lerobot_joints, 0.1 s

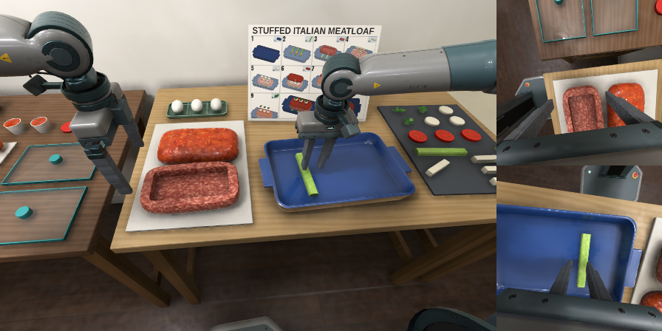R joints 100 50 -109 119 -90 77 -107, 527 -252 49, 0 0 -100, 8 100 0, 34. L joints 111 43 -107 120 -78 81 -19, 516 197 141, 0 0 -100, 100 -4 0, 128. Torso joints 684. Base. Head -9 49. Camera 133 -11 545, 64 -10 -76, -15 -99 0
{"right_j1.pos": 100.3, "right_j2.pos": 49.6, "right_j3.pos": -108.6, "right_j4.pos": 118.9, "right_j5.pos": -89.6, "right_j6.pos": 77.2, "right_j7.pos": -107.2, "right_grip.pos": 27, "left_j1.pos": 110.8, "left_j2.pos": 42.9, "left_j3.pos": -106.6, "left_j4.pos": 119.9, "left_j5.pos": -78.0, "left_j6.pos": 80.6, "left_j7.pos": -18.6, "left_grip.pos": 100, "t1.pos": 683.9, "forward.pos": 0.0, "left.pos": 0.0, "turn_left.pos": 0.0, "pan.pos": -8.6, "tilt.pos": 49.5}

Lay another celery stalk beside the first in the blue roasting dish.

{"right_j1.pos": 102.2, "right_j2.pos": 55.9, "right_j3.pos": -108.2, "right_j4.pos": 117.8, "right_j5.pos": -88.0, "right_j6.pos": 79.5, "right_j7.pos": -103.3, "right_grip.pos": 28, "left_j1.pos": 110.8, "left_j2.pos": 42.9, "left_j3.pos": -106.6, "left_j4.pos": 119.9, "left_j5.pos": -78.0, "left_j6.pos": 80.6, "left_j7.pos": -18.6, "left_grip.pos": 100, "t1.pos": 683.8, "forward.pos": 0.0, "left.pos": 0.0, "turn_left.pos": 0.0, "pan.pos": -8.6, "tilt.pos": 49.5}
